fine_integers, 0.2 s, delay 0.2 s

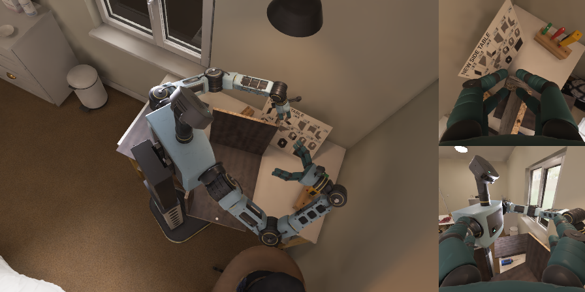R 315 -301 1479, -28 96 0, 96 28 -1, 112, tips 18 -73 127, 19 73 127, -19 73 127, -19 -73 127. L 601 -74 1213, 35 -21 -91, -51 -86 0, 12, tips 18 14 132, 19 -14 131, -19 -14 131, -19 15 131. Base. Camera -177 -432 2448, 29 29 -91, 82 -57 8
31520,-30119,147939,-10030,-13258,-9918,11170,1839,-7315,12675,1857,7297,12690,-1857,7275,12688,-1857,-7312,12698,60059,-7394,121293,28635,-7813,6160,1151,1821,1384,13152,1857,-1388,13110,-1857,-1386,13092,-1857,1473,13137,0,0,0

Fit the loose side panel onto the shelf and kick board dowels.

31720,-30275,147849,-10032,-13259,-9918,11170,1840,-7401,12596,1857,7334,12676,-1857,7283,12680,-1857,-7342,12673,60237,-7526,121189,28636,-7812,6162,1219,1820,1403,13159,1857,-1442,13145,-1857,-1362,13165,-1857,1435,13125,-1760,913,174
